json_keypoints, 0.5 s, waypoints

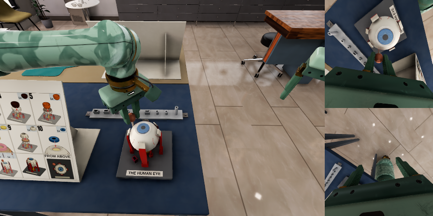R 455 -352 220, 1 -1 -100, -56 -83 0, 93. L 455 99 148, 0 1 -100, -70 71 1, 22. Base. Camera 180 2 489, 67 2 -74, 3 -100 0
{"right": {"points": [453.6, -351.8, 339.9, 486.6, -305.8, 219.9, 422.8, -399.2, 219.9]}, "left": {"points": [455.1, 97.9, 267.7, 439.7, 114.0, 147.9, 469.4, 83.8, 147.5]}, "base": [0.0, 0.0, 0.000]}

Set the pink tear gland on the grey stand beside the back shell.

{"right": {"points": [452.9, -351.6, 340.7, 485.9, -305.6, 220.7, 422.2, -399.0, 220.6]}, "left": {"points": [454.8, 97.5, 253.9, 441.2, 112.5, 134.1, 467.8, 84.9, 133.8]}, "base": [0.0, -0.1, 0.000]}
